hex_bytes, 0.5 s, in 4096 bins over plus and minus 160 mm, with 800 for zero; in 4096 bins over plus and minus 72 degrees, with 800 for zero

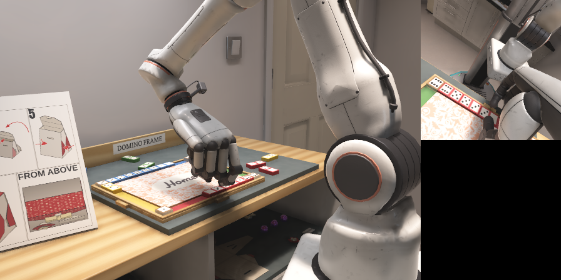R 5 327 887, 4 100 3, 71 0 -70, 12, tips 25 42 155, 25 87 157, 9 64 89, -14 61 80, -31 59 72. Base. Camera 372, 0 24 97, 100 2 0

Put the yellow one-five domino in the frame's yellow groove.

DEB66E7BC80A7E67FEE087FC7FE7FC7FB8427F47FC7F08B78027C88A48007D9885800800800
